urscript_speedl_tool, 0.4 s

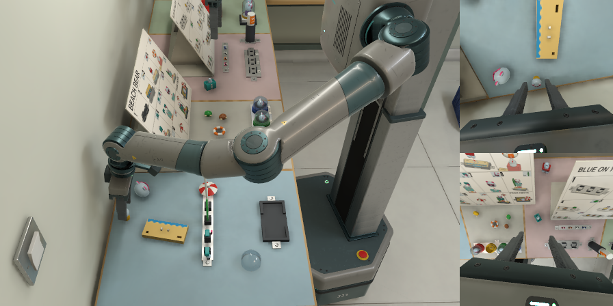R -41 803 1366, 0 100 0, 14 0 99, 68. L -290 1012 761, -14 99 1, -3 0 -100, 47. Base. Camera 1061, 1 72 69, 100 -1 0

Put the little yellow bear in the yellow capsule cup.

speedl(in_tool([0.000, 0.000, 0.000, 0.00, 0.00, 0.00]), a=5) # right
rq_move(119) # right
speedl(in_tool([0.002, 0.001, 0.018, 0.00, 0.00, 0.01]), a=5) # left
rq_move(161) # left
set_base([0.000, 0.000, 0.000])
